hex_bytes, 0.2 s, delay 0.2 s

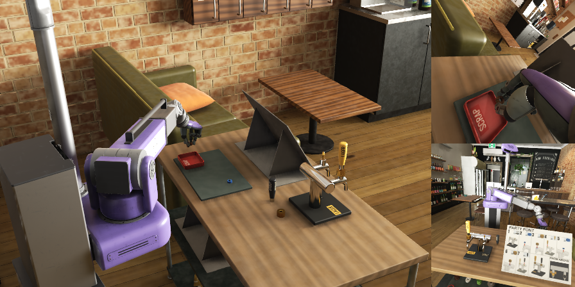R -145 1006 1959, 0 100 0, 60 0 80, 12, tips 15 33 122, 23 61 123, 6 60 123, -8 30 66, -17 31 59. Base. Camera 1886, -2 46 89, 100 4 0

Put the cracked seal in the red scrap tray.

8028048318007F77FCFFF800800800800800800800800800800800800800800800800800800
